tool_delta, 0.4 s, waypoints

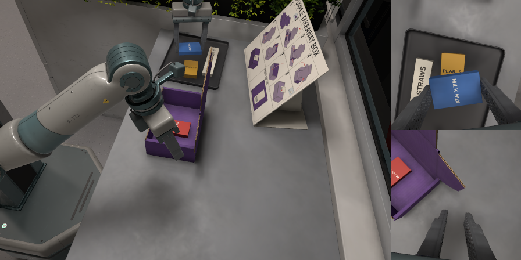R -12 584 393, 31 95 1, 48 -15 -87, 30. L 23 661 898, 0 100 0, -99 0 -14, 84. Base. Camera 1565, 5 79 61, 100 -7 0

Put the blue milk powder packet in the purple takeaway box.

R500500500500500500500 L652528493500500534499 B500500500
